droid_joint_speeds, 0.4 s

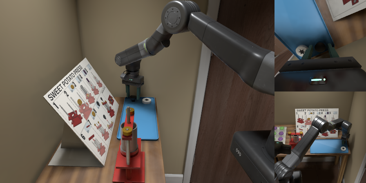R joints 48 75 40 0 64 71, 490 -568 35, 0 0 -100, 88 -48 0, 52. Torso joints 482. Base. Camera 511 359 498, -4 -90 -43, -100 5 0

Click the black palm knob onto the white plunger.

[0.00, 0.03, -0.01, 0.00, -0.01, 0.00, 0.89, 0.000, 0.000, 0.000, 0.000]
